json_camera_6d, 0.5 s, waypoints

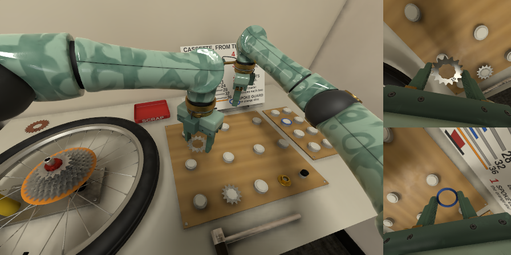R 181 -114 586, -1 73 68, 27 -66 71, 43. L 19 44 422, -1 73 69, 81 41 -42, 63. Base. Head -14 43. Camera 442, 0 -73 -68
{"right": {"position": [0.181, -0.114, 0.586], "rotation": [-0.963, -0.195, 0.187, 0.270, -0.656, 0.705], "gripper": 0.043}, "left": {"position": [0.019, 0.044, 0.422], "rotation": [0.590, -0.550, 0.591, 0.807, 0.413, -0.422], "gripper": 0.063}, "base": [0.000, 0.000, 0.000], "head": [-0.248, 0.751]}

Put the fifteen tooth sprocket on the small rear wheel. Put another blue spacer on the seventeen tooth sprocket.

{"right": {"position": [0.181, -0.114, 0.586], "rotation": [-0.963, -0.195, 0.187, 0.270, -0.655, 0.706], "gripper": 0.033}, "left": {"position": [0.019, 0.044, 0.422], "rotation": [0.590, -0.550, 0.590, 0.807, 0.413, -0.422], "gripper": 0.055}, "base": [0.000, 0.103, 0.000], "head": [-0.248, 0.751]}
